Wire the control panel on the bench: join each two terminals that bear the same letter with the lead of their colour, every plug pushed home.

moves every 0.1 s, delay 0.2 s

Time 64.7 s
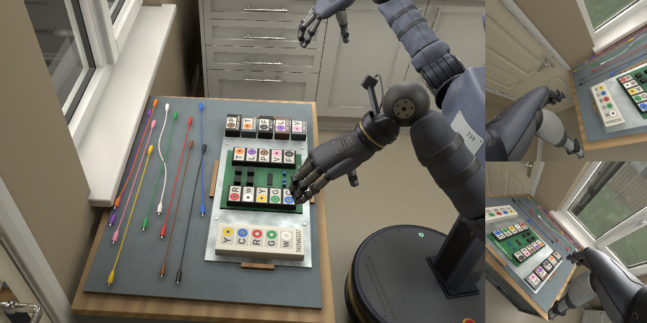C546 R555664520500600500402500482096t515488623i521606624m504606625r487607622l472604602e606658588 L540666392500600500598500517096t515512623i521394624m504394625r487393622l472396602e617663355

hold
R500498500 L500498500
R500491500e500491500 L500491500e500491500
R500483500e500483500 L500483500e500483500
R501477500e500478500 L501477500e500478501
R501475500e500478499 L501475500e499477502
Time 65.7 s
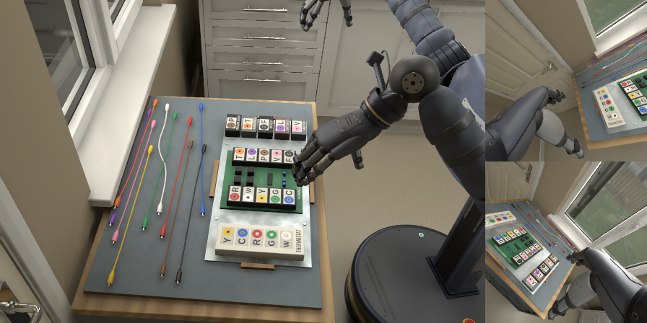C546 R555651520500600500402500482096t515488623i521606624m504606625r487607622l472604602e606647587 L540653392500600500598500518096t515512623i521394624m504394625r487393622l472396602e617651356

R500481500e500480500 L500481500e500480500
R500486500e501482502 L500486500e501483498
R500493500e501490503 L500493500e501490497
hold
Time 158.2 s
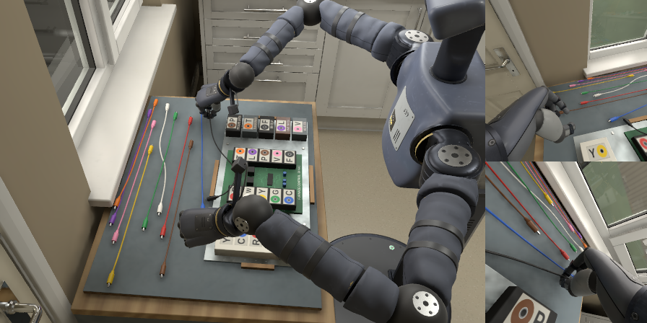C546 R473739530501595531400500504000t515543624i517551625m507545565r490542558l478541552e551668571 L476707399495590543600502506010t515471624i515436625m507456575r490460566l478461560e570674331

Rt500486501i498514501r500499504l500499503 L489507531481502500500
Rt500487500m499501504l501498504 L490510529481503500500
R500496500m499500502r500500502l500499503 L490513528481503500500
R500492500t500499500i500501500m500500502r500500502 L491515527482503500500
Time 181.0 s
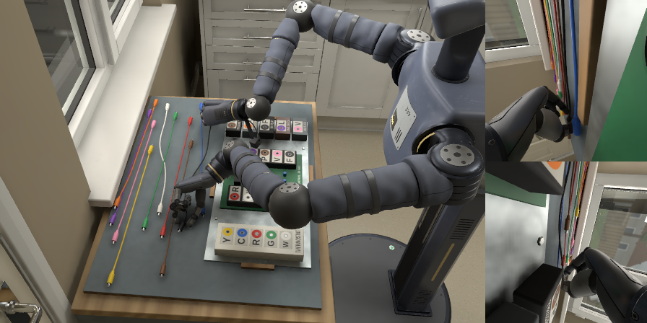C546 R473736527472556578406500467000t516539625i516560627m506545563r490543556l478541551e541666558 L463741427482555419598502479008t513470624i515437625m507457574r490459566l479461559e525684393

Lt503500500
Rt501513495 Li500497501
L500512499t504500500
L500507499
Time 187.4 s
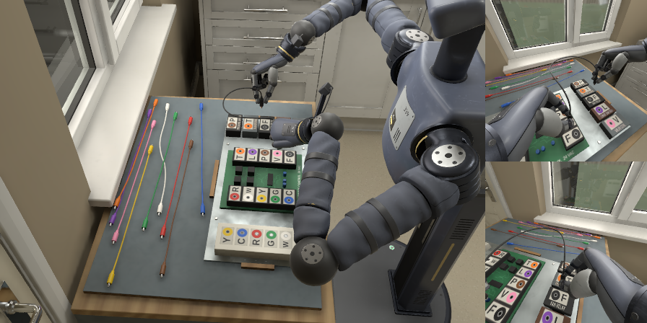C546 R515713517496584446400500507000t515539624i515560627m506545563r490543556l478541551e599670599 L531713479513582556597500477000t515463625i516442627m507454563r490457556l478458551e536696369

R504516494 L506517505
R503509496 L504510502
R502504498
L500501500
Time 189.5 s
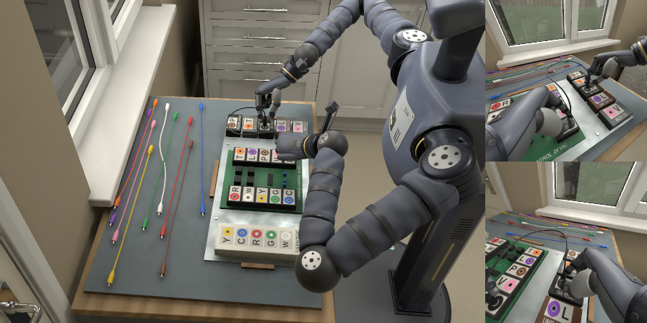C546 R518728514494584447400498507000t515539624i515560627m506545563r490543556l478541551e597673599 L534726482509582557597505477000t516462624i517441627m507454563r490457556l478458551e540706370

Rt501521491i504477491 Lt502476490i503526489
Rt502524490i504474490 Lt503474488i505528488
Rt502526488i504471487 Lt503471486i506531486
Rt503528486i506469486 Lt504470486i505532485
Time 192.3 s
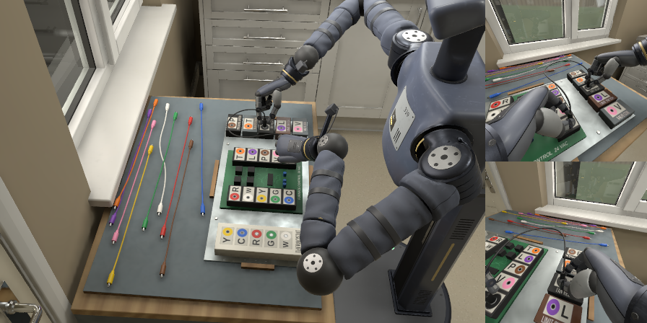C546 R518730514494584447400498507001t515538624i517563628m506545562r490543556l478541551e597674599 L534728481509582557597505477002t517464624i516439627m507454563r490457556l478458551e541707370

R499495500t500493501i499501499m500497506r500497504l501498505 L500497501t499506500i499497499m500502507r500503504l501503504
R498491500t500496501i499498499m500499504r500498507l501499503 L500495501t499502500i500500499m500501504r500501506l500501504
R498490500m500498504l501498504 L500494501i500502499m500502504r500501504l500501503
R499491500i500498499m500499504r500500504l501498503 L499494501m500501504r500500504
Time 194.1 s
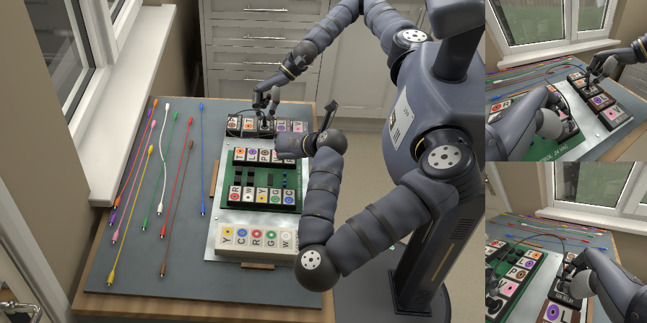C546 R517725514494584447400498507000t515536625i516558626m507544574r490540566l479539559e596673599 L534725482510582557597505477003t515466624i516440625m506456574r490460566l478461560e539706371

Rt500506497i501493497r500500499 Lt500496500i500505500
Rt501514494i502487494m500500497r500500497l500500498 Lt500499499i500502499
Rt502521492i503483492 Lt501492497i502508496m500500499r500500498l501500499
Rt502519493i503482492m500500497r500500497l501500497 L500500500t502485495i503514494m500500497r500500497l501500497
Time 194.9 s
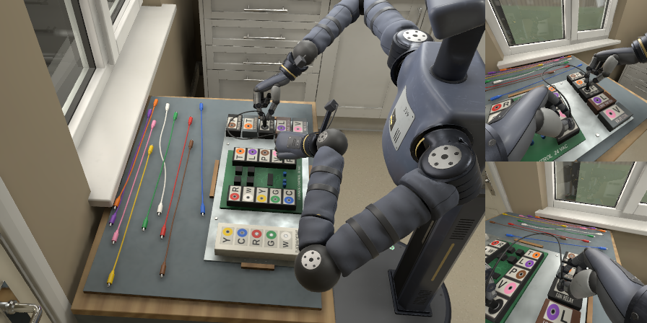C546 R517725514494584447400498507000t514540623i525551625m507544569r490540562l479540556e597673599 L534725482510582557597505477000t515461624i516445625m506456571r490460563l479461557e539706371

Rt502503499i493503501m500500497r500501498l500500498 Lt501496499i501505498m500500497r500500497l500500498
Rt503501500m500500499l500501499 Lt500501502i499495502m500500505r500500505l500500504
Rt505502500m500500501r500501501l500500501 Li499495502
Rt505496502i498506502m500500505r500500504l500499504 L499501501t501499501
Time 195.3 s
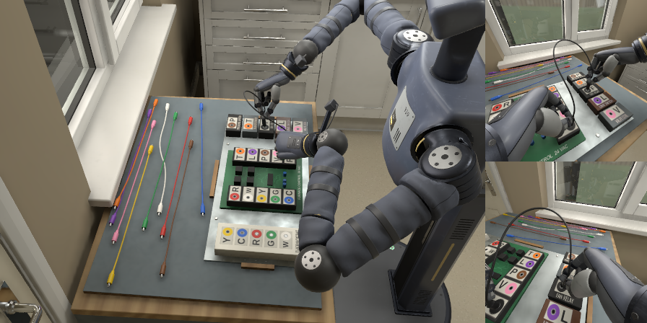C546 R517725514494584447400498507000t510542622i518548623m507544566r490540559l479540553e597673599 L534725482509582557597505477000t514459623i517448624m506456568r490460560l479461554e539706371

Ri499502502m500500508r500499507l500499506 Lt501498499i501504499
Lt502491497i502513496m500500498r500499498l500500498
Ri500497500 Lt502485493i503519492m500500497r500500497
Ri501496499 L500501501t502487495i502514494m500500497r500500497l501500497
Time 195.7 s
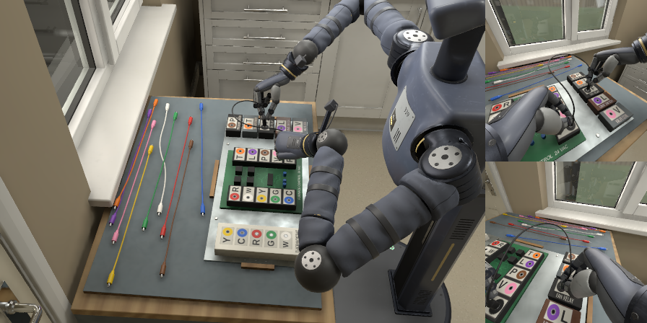C546 R517725514494584447400498507000t514538624i517552626m507543572r490540564l478539558e597673599 L534725482510582557597505477000t515457624i517445625m506456574r490460566l479461559e539706371

Rt501509498i501493498 Lt501492497i501508497m500500497r500500497
Rt502515495i502488495m500500497r500500497l501500497 Lt501496499i501504499m500500497r500500497l500500498
Rt502516495i502487495 L500500500r500499498l500499499
Rm500500497r500500497 Li501506498
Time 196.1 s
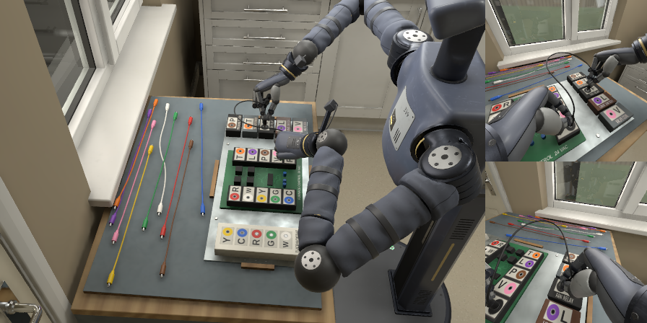C546 R517725514494584447400498507000t515539624i517549625m507544574r490540566l478539559e597673599 L534725482509582557597505477000t514457623i517448625m506456570r490460562l479461556e539706371

Rm500500497r500500497l501500498 Lt502495498
Rt502515495m500500497l500500498 Lm500500501
Rt502516495i502487495m500500497r500500497l500500498 Lt502494498r499500501
Rt502511497i502491497m500500497r500500497l500500498
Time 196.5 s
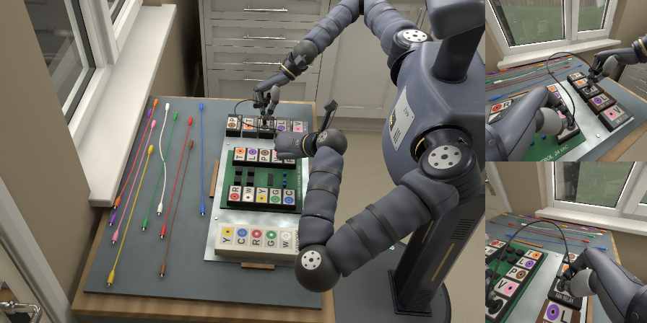C546 R517725514494584447400498507000t514539625i517549625m507544569r491540561l479539556e597673599 L534725482510582557597505477000t514458624i517447625m506456568r490459561l479460555e539706371

Rt502512497m500500497l500501498
Rm500500497r499501498l500501498
Rt502513496i501489496m500500497
Rt502514495i501487495m500501498r500501499l500501499
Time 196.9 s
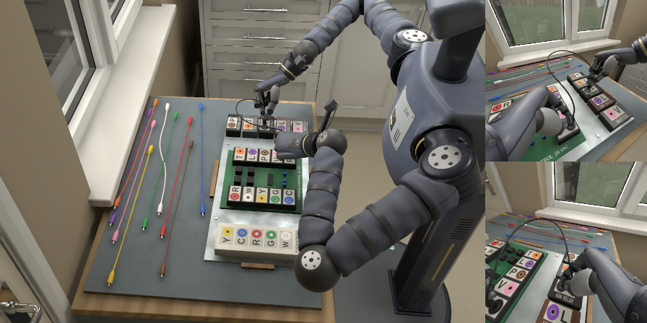C546 R517725514494584447400498507000t514540625i518549625m507544565r491540558l479540553e597673599 L534725482510582557597505477000t514458623i517447625m506456569r490459561l479460555e539706371

Rt502516494i501485493r500501499l500501499
Rt503519493i503484493r500501499l500501499
Rt503520493i502482492r500501499
Rt503521492i501480491r500502499
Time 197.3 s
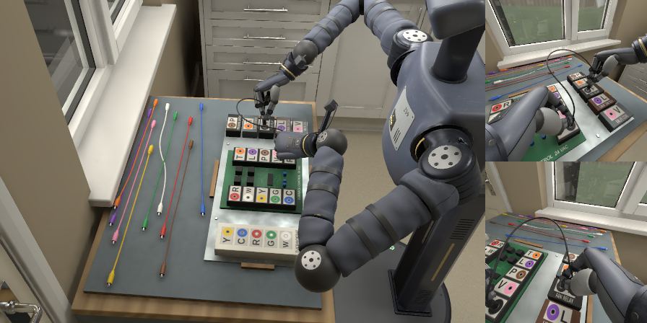C546 R517725514494584447400498507000t514541625i521548625m507545563r490541557l478541552e597673599 L534725482510582557597505477000t514458623i517447625m506456569r490459561l479460555e539706371

hold
hold
Rt505522491
hold
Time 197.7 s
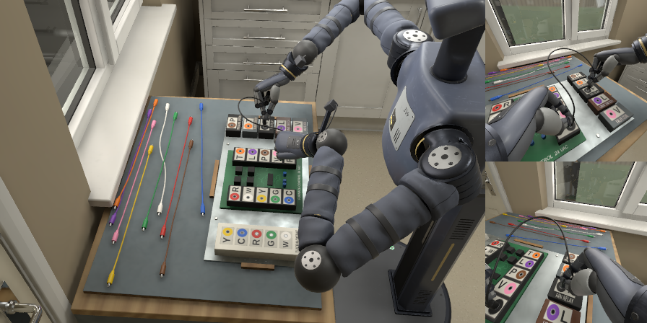C546 R517725514494584447400498507000t512540625i517547624m507545563r490543556l478542551e597673599 L534725482509582557597505477000t514458623i517447625m506456569r490459561l479460555e539706371

hold
hold
hold
hold
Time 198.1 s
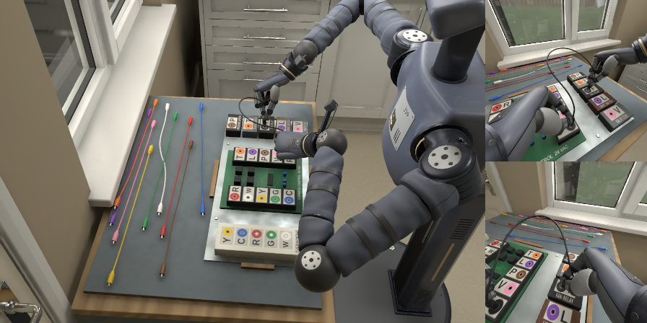C546 R517725514494584447400498507000t512540625i517547624m507545563r490543556l478542551e597673599 L534725482510582557597505477000t514458623i517447625m506456569r490459561l479460555e539706371

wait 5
R500500499 L500500500
R500500498 L500500499
hold
Li501507497
Lt502492498i502508497m500500499r500500499
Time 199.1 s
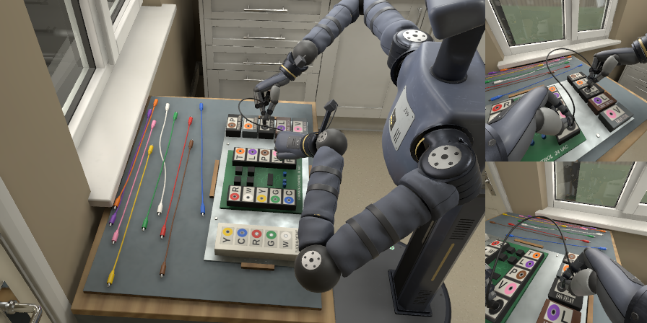C546 R517725514494584447400498507000t512540625i517547624m507545563r490543556l478542551e596673599 L534725481510582557597505477000t514458624i517447625m506456569r490459561l479460555e539706370

Lt502491497i502509496l500500499
Lt502490496i502510496m500500498r500499498
Lt501495498i500506498
Lr500499500
Lm500500501r500500501l501500501
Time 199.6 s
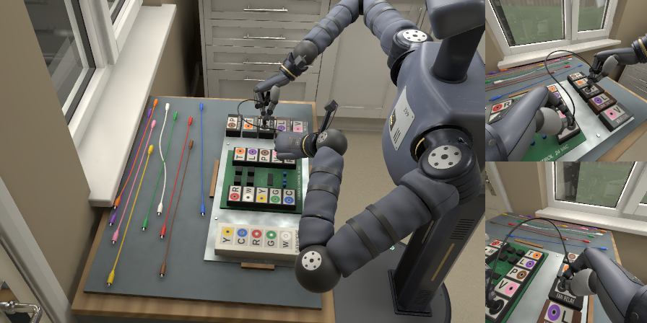C546 R517725514494584447400498507000t512540625i517547624m507545563r490543556l478542551e596673599 L534725481510582557597505477000t514457623i517447625m506456567r490459560l478460554e540706370

Lt502493498i501508497
Lt502492498i502509497
Lt502491497i502510496m500500499r500500499l500500499
Lt502490496i502511496
Lt502493498i501507497
Lt502495498i501506498
Lm500500501r500500501l501500501
Lt502494498i501507498
hold
Li500506498m500500501
hold
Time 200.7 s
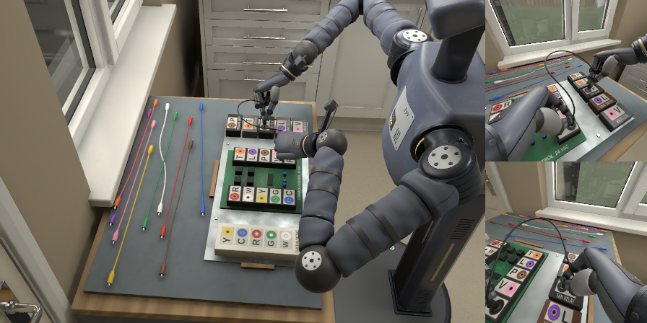C546 R517725514494584447400498507000t512540625i517547624m507545563r490543556l478542551e596673599 L534725481509582557597505477000t514458624i517447626m506456568r490459561l479460555e540706370

hold
Li501507497
Lt502492498i502508497
Lt502491497i502509496m500500499r500500499l500500499
Lt502490496i502510496m500500498
Lt502493497i501508497
Lt501494498i500506498m501500500
Lm500500501r500500501l500500501
hold
Lt502493498i501508497
L500500500t502492497i501509496r500500499l501500500
Lt502490497i502510496m500500499l501500499
Lt502489496i502511496
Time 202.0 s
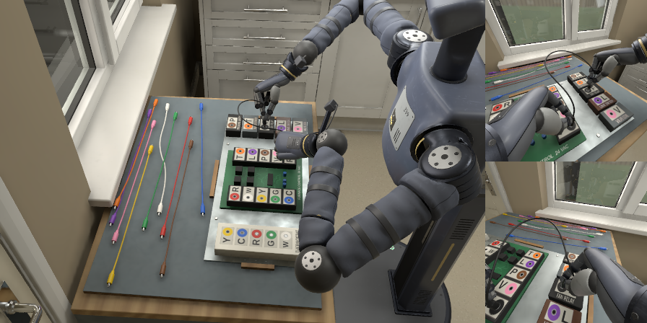C546 R517725514494584447400498507000t512540625i517547624m507545563r490543556l478542551e596673599 L534725481510582557597505477000t514457624i517447625m506456568r490459560l479460555e540706370

Lt502488496i502512496m500500498r500499499l500499499
Lt503487495i502513495r500499498l500499499
Lt502493498i501508497
Lt502494499i501506498m500500501r500501500l500501500
Lt502494498m500500502r500501502l500501501
Lt502493497i501508497
Lt503491497i502510497
Li502511496
Lt503489496m500500499r500499499l501500499
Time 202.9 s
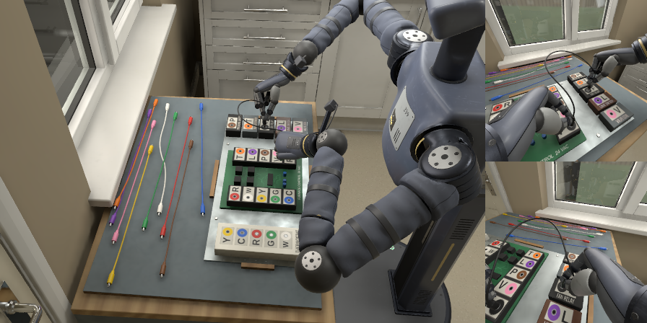C546 R517725514494584447400498507000t512540625i517547624m507545563r490543556l478542551e596673599 L534725481509582557597505477000t514457624i516447626m506456568r490459560l478460554e540706370

Lt502493498i501507497
Ll501500500
Li501508497m500500501r500501501l500500501
Lt502491497i501509497
Lt502490496i501510496m500500501r499500500
Lt502489496i502512496m500500499l500499499
Lt503488496i502513495m500500498r500499498
hold
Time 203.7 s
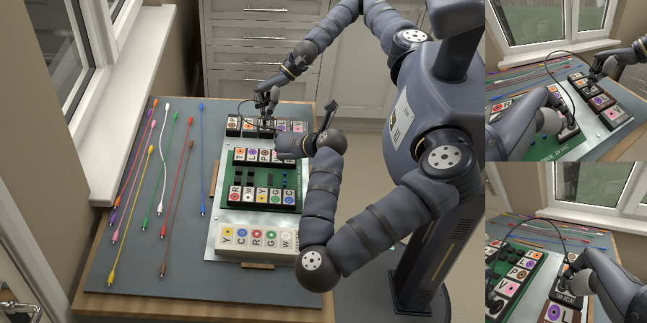C546 R517725514494584447400498507000t512540625i517547624m507545563r490543556l478542551e596673599 L534725481510582557597505477000t513457624i516448626m506456567r490458560l478459554e540706370

Lt502493498i501507497
Lm500500501r500501501l501501501
Lm500500502r500501502
Lt503492497i502509497
Lt503491497i502510497
Lt503490496i502511496m500500499r500500499
Lt502493498i501508497
Lm500501500r499500500
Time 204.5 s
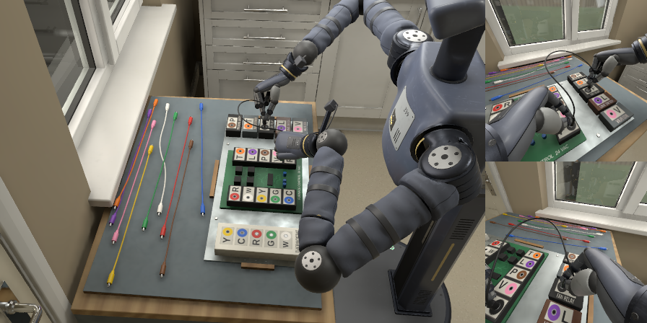C546 R517725514494584447400498507000t512540625i517547624m507545563r490543556l478542551e596673599 L534725481510582557597505477000t514457624i517447626m506456568r490459560l479460555e540706370

Lm500500501
Lr500500501l500500501
Lm500500501
hold
Lt502491497i501509497
L500500499t502490496i501510496m500500499r500500499l500500499
R500500498 L500500497t503489496i502512496
R500500497 L500500496t503488496i502513495m500499498r500499498l500499498
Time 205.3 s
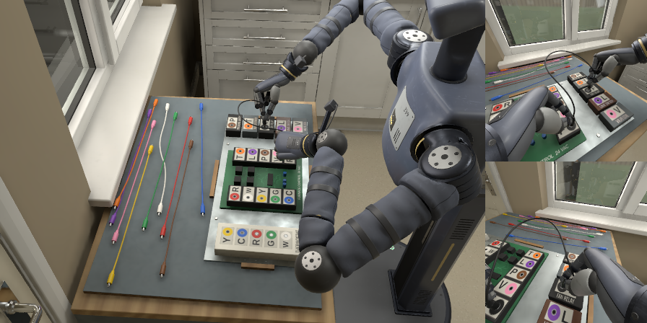C546 R517725514494584447400498507000t512540625i517547624m507545563r490543556l478542551e596673599 L534725481510582557597505477000t513457624i517447626m506457568r490459561l479460555e540706370

R500500496 L500500495t503487495i502514494m500499498r500499498
R500500497 L499500495t503486495i502515494m500500497r500499498l501499498
R500500497 L499500495t504484494i503515493m500500497r500499498l500499498
R500500497 L499500495t504483494i503516493
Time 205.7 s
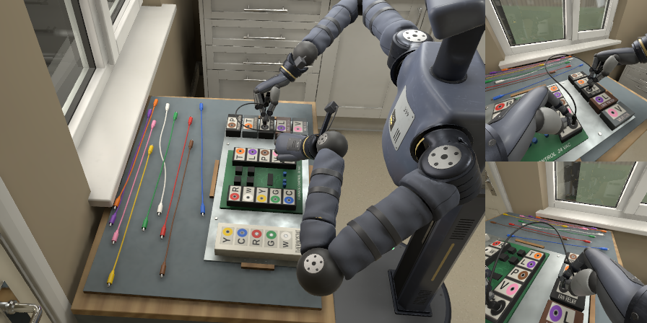C546 R517725513494584447400498507000t512540625i517547624m507545563r490543556l478542551e595673598 L534725479510582557597505477000t513457624i517448625m506456566r490458559l478459553e540705368

R500500497 L500500496t504483493i502517492m500499499
L500500497t504482493i502518492r499500499
R500499499 Lt504488495i503512495m500499498r499499498l500499498
Lt503497499i501503499m500499497
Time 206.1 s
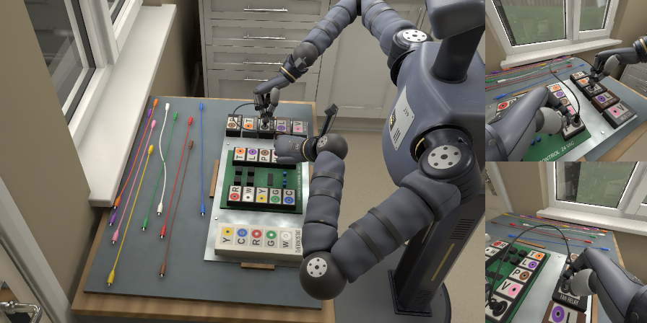C546 R517725511494584447400498507000t511540625i517547624m507545563r490543556l478542551e594673598 L533725478510582557597505477000t512457624i517449625m506455563r490457557l478458552e542705366

Lt503498499i501502499m500500501r500500501l501500500
Lt502498499m500501504r500501503l501502503
Lm500501505
Lm500501503r500501503l501501503
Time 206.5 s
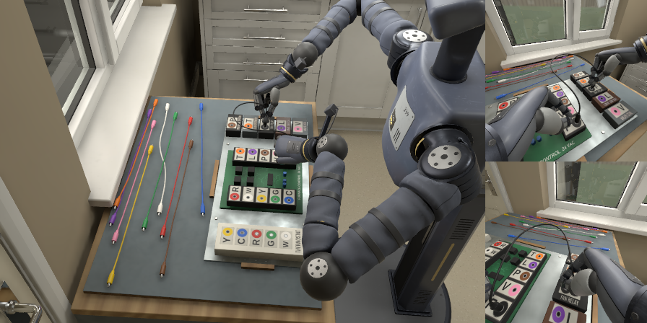C546 R517725511494584447400498507000t511540625i517548624m507545563r490543556l478542551e594673598 L533725477510582557597505477000t513458624i518447626m506455563r490457556l478458551e542705366

Lm500501502
L500499500
Lm500500501
hold
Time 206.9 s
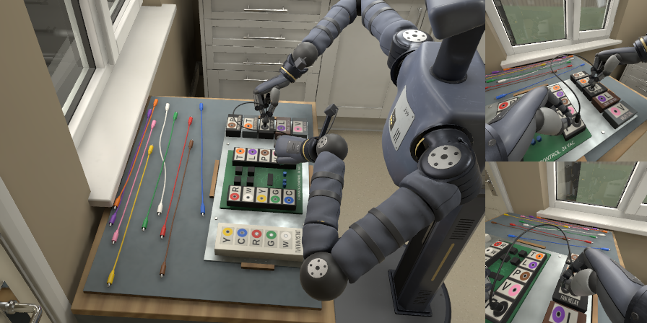C546 R517725511494584447400498507000t511540625i517548624m507545563r490543556l478542551e594673598 L533725477510582557597505477000t513458624i518447625m506456567r490458560l479459554e542705366

hold
Lt501498498
Ll500500501
Lt501498499i500502499
hold
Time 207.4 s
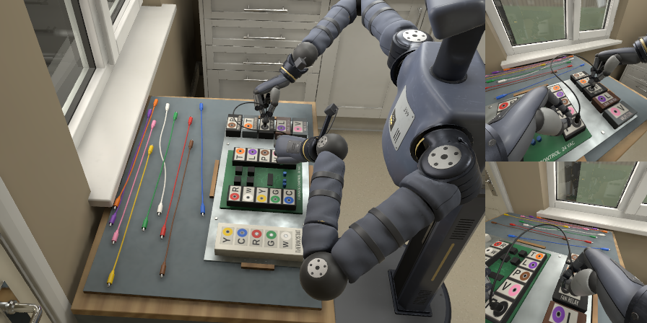C546 R517725511494584447400498507000t511540625i517548624m507545563r490543556l478542551e594673598 L533725477510582557597505477000t513458623i518447625m506456568r490458560l479459554e542705366

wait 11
Li500503499
hold
Lt502497499
hold
hold
hold
hold
hold
Li501502500
hold
hold
Li500503499
hold
hold
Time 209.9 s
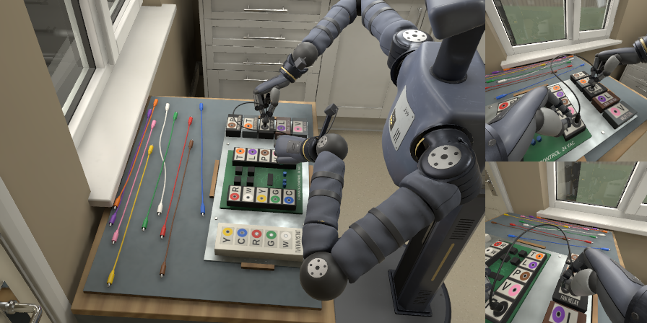C546 R517725511494584447400498507000t511540625i517548624m507545563r490543556l478542551e594673598 L533725477510582557597505477000t514458623i518448626m506456568r490458560l478460555e542705366

R499500500t505519493i503484493r499500501
R497500500t505508497i501496498m500499505r500498503l501499503
R497500500t504495499i499510500m500501507r500498505l501498507
R497500500t503491500i498516502m500499510r500498508l500498505
Ri498512500
R499500501i499507500r500500504l500500502
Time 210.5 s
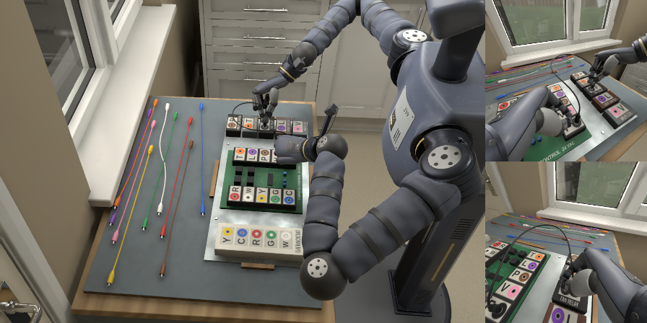C546 R516725511494584447400498507000t513539624i517550625m507544567r490541559l479540554e593673598 L533725477510582557597505477000t514458623i518448625m506456568r490458560l478460555e542705366

R500500502r500500502
R500500504 Li500502499
R501500506l501500501
R501500507
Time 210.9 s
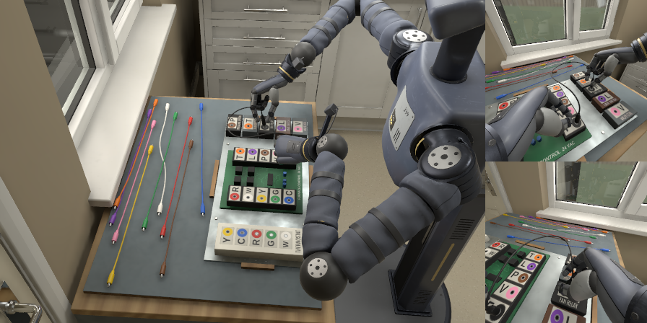C546 R515725512494584447400498507006t515531625i516562625m507543574r490540566l478539558e593673598 L533725477510582557597505477000t514458623i518448625m506456568r490458560l478460555e542705366

R501500506
R501500505
hold
hold
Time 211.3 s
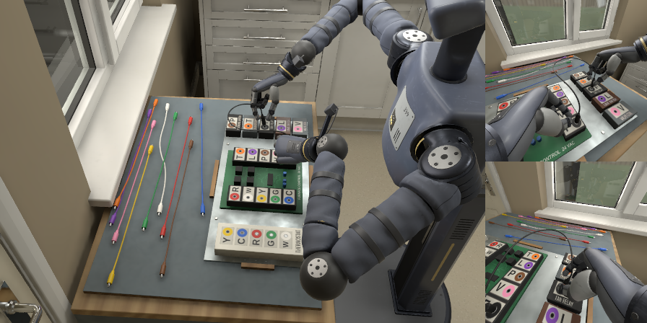C546 R515725514494584447400498507007t515531625i516562625m507543574r490540566l479539559e596673598 L533725477510582557597505477000t514458623i517447625m506456568r490458560l478460555e542705366

R500500500
hold
hold
R500501502496500497500t500499500i500502500
R499502504492499494500
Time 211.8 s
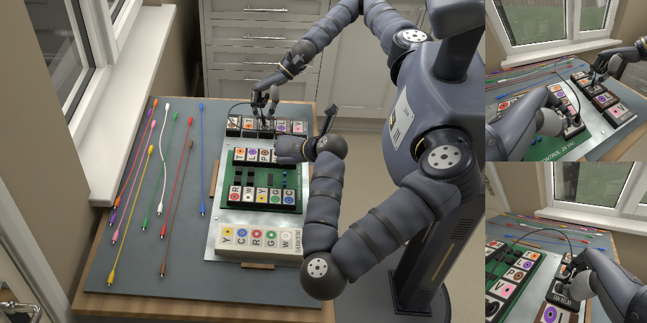C546 R515725515494584447400498507007t515531625i516562625m507543574r490540566l479539559e596673599 L533725477510582557597505477000t514458623i517447625m506456568r490458560l478460555e542705366

R498503505489499491500
R498503505488499490500
R498503505488499490500
R498503505488499491500
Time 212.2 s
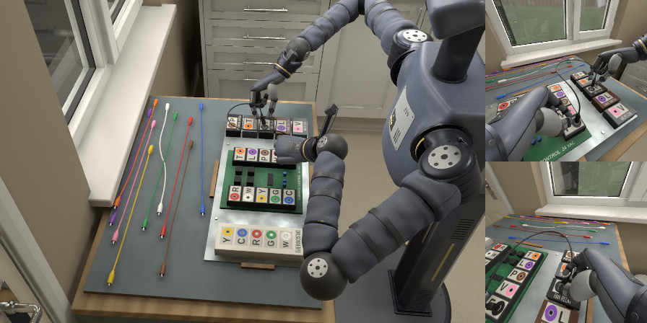C546 R515726516503577436401509506009t515530625i516564625m507543574r490540566l479539559e597673599 L533725477509582557597505477000t514458623i517447625m506456568r490458560l478460555e542705366

R499504502490499493500
R500505500493499495500
R501505499495499496500
R501504498496500497500
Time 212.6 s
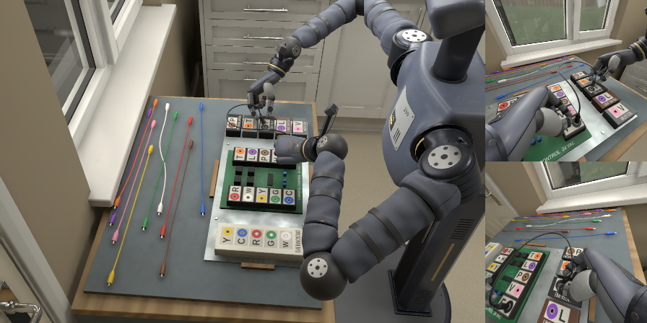C546 R515727517513565425402521502009t515530625i516564625m507543574r490540566l479539559e597673599 L533725477509582557597505477000t514458623i517447625m506456568r490458560l478460555e542705366

R500502499
hold
hold
Rt500506499i500497500
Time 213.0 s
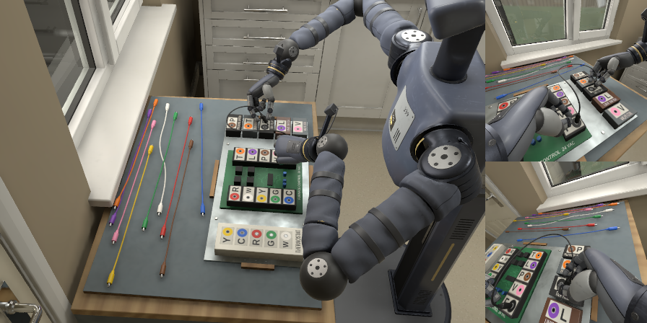C546 R515728517515561422403525501009t515530625i516564625m507543574r490540566l479539559e596674598 L533725477510582557597505477000t514458623i517447625m506456568r490458560l478460555e542705366

Ri500496500
Rt500506500i500496500
Ri500496500
Rt500503500i500496500
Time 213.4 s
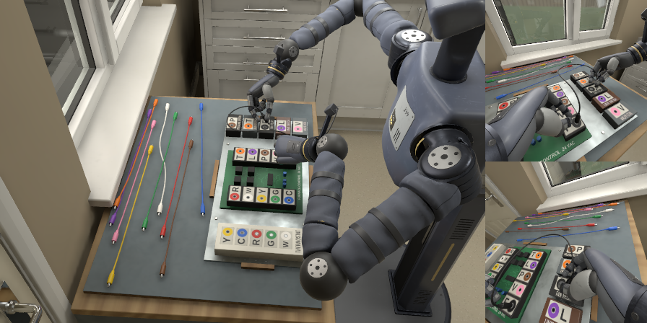C546 R515729517515561422403525501002t515535624i516561625m507543574r490540566l479539559e596674598 L533725477510582557597505477000t514458623i517447625m506456568r490458560l478460555e542705366

Rt500504500i501495500
Rt500505500i501495500
Ri501495500
Rt499506500i500495500
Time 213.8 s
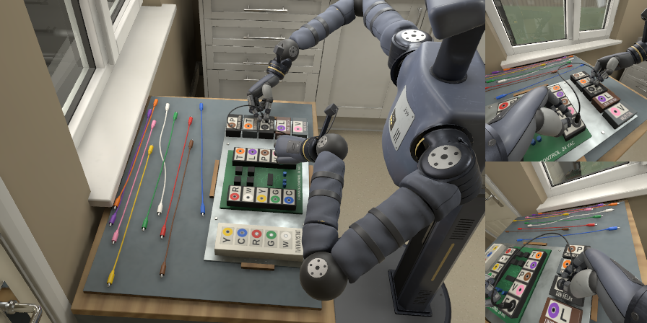C546 R515728517515561422403525501000t515539625i516556626m507543574r490540566l479539559e596674598 L533725477510582557597505477000t514458623i517447625m506456568r490458560l478460555e542705366

Rt499506500i500495499 Lt501498499
Rt500506499i501494498
Ri500497499
Rt500510497i501491497m500500499r500500499
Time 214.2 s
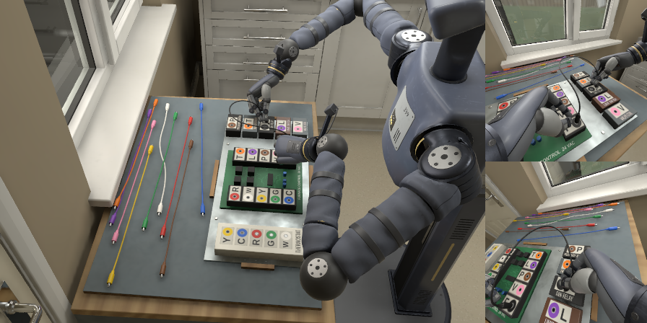C546 R515728517515561422403525501000t515542626i516553626m507543574r490540566l479539559e596674598 L533725477510582557597505477000t514459623i518447625m506456568r490458560l478460555e542705366

Rt501515495i503486495m500500497r500500497l500500498
Rt501518493i503482493
Ri503482493m500500497r500500497l501500497 Lt501502501i500500501m500500507r500502506l501501505
Rm500500497r500500497
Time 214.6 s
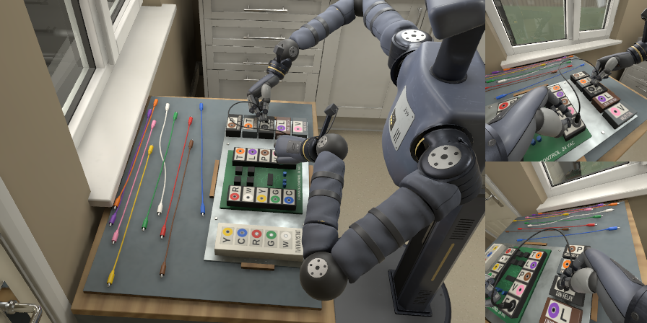C546 R515728517515561422403525501000t515543625i518553626m507544572r490540564l479540558e596674598 L533725477510582557597505477000t514459623i518447625m506456568r490458560l478460555e542705366

Rt501517494m500500497r500500497l501500498 Lt501501501
Rm500500497r500500497l500500498
Rm500500497r500500497l500500498 Lt501498500
Rm500500497l500500498 Lt501501500i500502499
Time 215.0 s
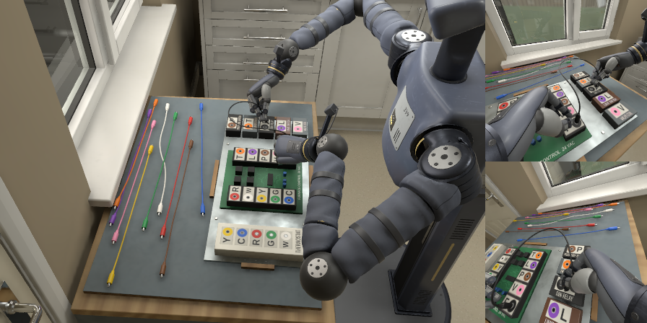C546 R515728517515561422403525501000t514543625i517552626m507544569r490540561l479540555e596674598 L533725477510582557597505477000t514461624i517447626m506456574r490460566l479461560e542705366

Rm500500497r500501498l500501498 Lt501494498i501510497m500500499r500499499l500500499
Rm500500497r500501498l500501498 Lt501487495i502516494m500500497r500500497l500500497
Rm500501498 Lt502483493i503519492r500500497
Rm500501498r499501499l500501499 Lt501491497i500508497m500500497r500500497l501500497
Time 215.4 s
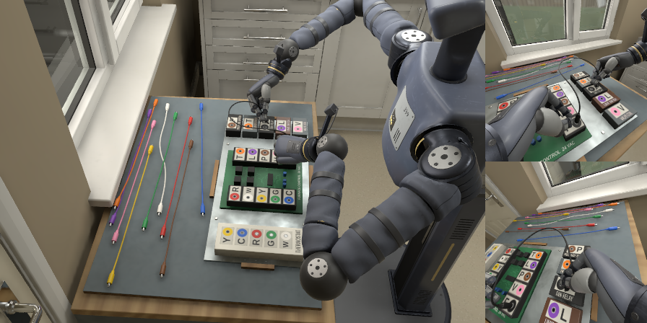C546 R515728517515561422403525501000t514543625i517552626m507544565r490540558l479540552e596674598 L533725477510582557597505477000t515460624i518450625m506456574r490460565l479461559e542705366

Lt501498499i499501499m500500497r500500497l501499498
Rr500502499 Li501501500m500500497r500500497l501500498
Lm500500497r500499498l500500498
Ll500500499
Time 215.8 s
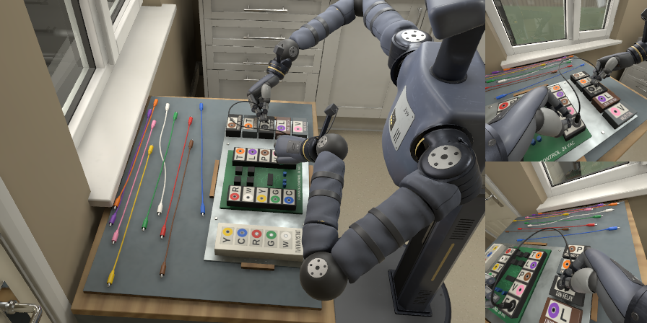C546 R515728517515561422403525501000t514543625i517552626m507545563r490541557l478541551e596674598 L533725477510582557597505477000t513460624i517450625m506456570r490460561l479460556e542705366

Rr499501499
hold
hold
Lm500500501r500499501
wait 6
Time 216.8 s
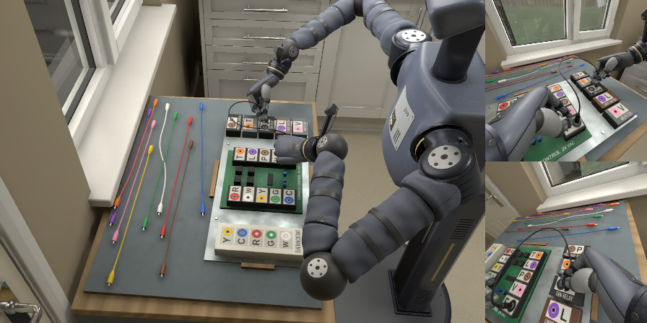C546 R515728517515561422403525501000t514543625i517552626m507545562r489543556l478542551e596674598 L533725477510582557597505477000t514461623i518449625m506456568r490458561l479460554e542705366

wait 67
L500500499
L500500496
L500499492
L499499488498500500500
L498499486496501501500
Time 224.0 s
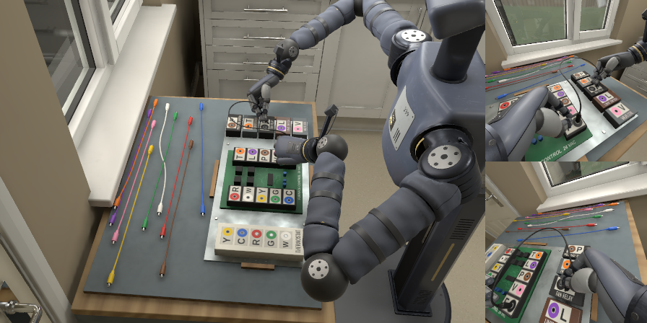C546 R515728517515561422403525501000t514543625i517552626m507545562r489543556l478542551e596674598 L533725476509582557597505477000t514461623i518449625m506456568r490458561l479460554e542705365

L497498489491502502500
L497498493487502503500
L497498497484502503500e480480518
L496497499482502504500
